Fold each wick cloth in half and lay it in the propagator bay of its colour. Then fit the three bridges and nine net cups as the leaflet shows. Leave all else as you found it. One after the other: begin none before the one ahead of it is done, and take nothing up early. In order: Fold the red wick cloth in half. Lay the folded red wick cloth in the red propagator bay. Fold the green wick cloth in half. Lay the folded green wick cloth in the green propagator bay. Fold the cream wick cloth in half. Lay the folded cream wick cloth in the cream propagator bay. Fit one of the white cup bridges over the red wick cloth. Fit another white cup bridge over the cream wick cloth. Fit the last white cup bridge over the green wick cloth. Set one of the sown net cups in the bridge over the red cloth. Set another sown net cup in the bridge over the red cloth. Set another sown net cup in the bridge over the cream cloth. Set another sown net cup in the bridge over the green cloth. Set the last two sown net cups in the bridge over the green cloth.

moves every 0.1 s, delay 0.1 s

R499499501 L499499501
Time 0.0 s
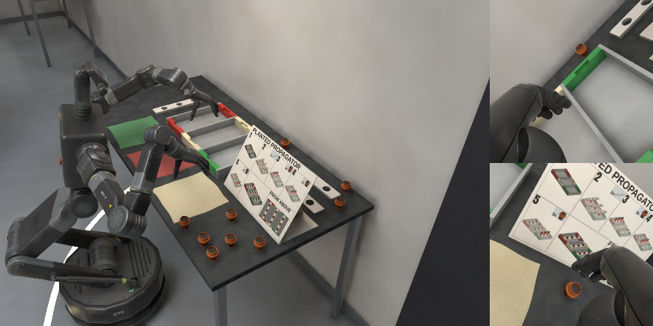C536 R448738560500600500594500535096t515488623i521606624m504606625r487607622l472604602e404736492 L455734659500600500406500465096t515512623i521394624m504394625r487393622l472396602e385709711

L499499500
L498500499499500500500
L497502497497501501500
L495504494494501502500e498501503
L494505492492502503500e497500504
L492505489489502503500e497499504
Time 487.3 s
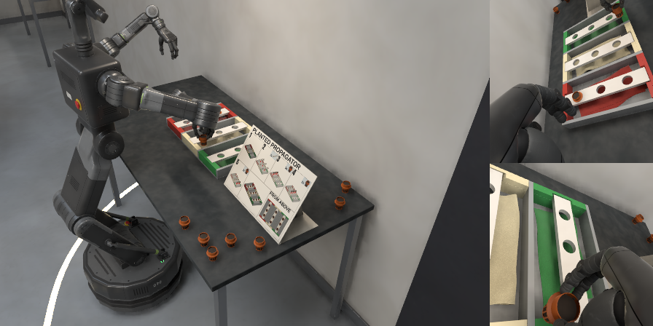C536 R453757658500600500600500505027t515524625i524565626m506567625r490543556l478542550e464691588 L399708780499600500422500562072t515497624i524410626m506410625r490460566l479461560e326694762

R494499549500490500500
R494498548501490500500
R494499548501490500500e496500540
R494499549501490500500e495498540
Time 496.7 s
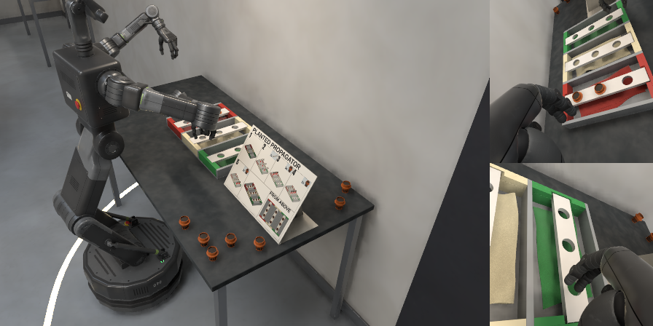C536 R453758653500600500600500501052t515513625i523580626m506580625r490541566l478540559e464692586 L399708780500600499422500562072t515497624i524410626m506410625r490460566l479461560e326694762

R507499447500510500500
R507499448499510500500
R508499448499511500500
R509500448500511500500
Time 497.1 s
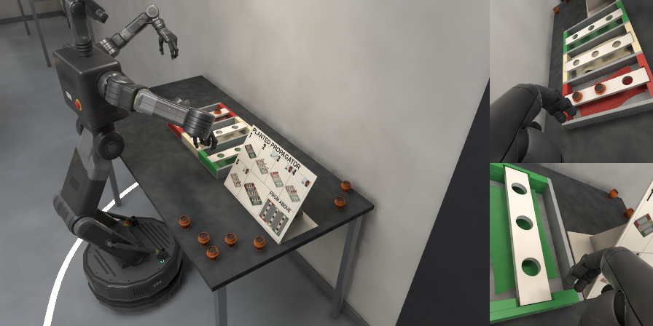C536 R456758632500600500599500487052t515513625i523580626m506580625r490541566l478540559e459688567 L399708780500600499422500562072t515497624i524410626m506410625r490460566l479461560e326694762

R509500448500510500500
R509500448500510500500
R510500448500510500500
R511500448500511500500
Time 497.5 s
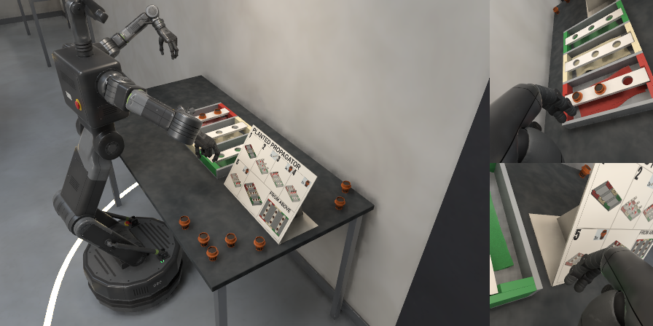C536 R460758612500600500596500473052t515513625i523580626m506580625r490541566l478540559e449682548 L400708780499600499422500562072t515497624i524410626m506410625r490460566l479461560e326694762

R512500448499511500500
R513500450499510500500
R516501451500509500500e467482473
R518501452500507500500
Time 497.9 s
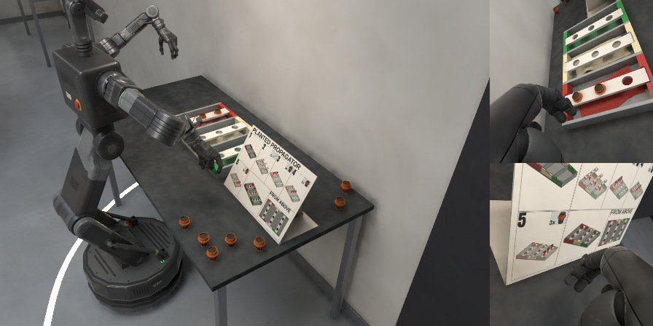C536 R465759591499600500592500460052t515513625i523580626m506580625r490541566l478540559e436673534 L399708780500600500422500562072t515497624i524410626m506410625r490460566l479461560e326694762

R521501453500506499500
R523501453500505499500
R525502455500504500500
R526502456500504500500
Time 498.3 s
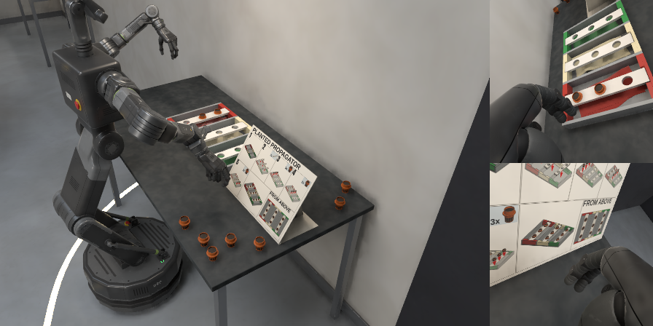C536 R474760573500600500588500453052t515513625i523580626m506580625r490541566l478540559e424667527 L399708780500600500422500562072t515497624i524410626m506410625r490460566l479461560e326694762

R528502456500504500500
R529501457500504499500e491498496
R529501457499504499500e494500497
R528502457499504499500
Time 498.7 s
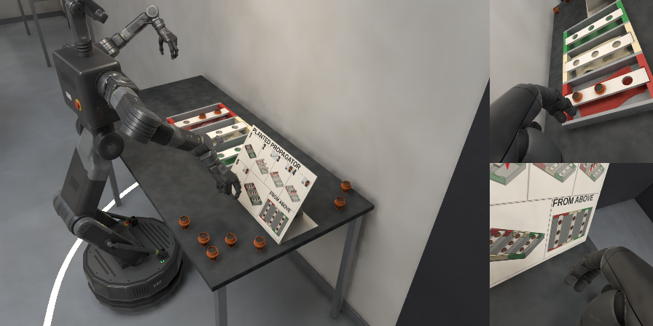C536 R485761555500600500586500448052t515513625i523580626m506580625r490541566l478540559e419664524 L399708780500600500422500562072t515497624i524410626m506410625r490460566l479461560e326694762

R528502456500503500500
R528502457500503500500
R528501458500504500500
R528501457499504499500
